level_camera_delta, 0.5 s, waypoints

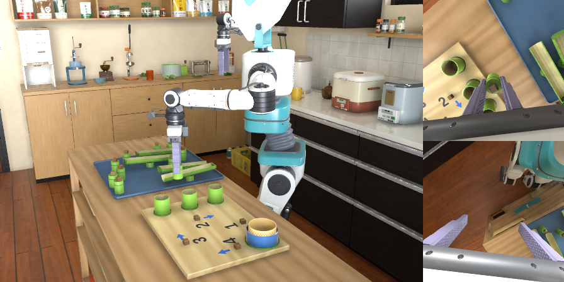R 61 282 2172, 0 100 0, -23 0 -97, 128. L -130 526 1400, 0 100 1, 0 -1 100, 34. Base. Camera 656, 0 29 96, 100 1 0

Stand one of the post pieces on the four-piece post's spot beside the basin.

R500500500 L562508318499497500493 B500500500
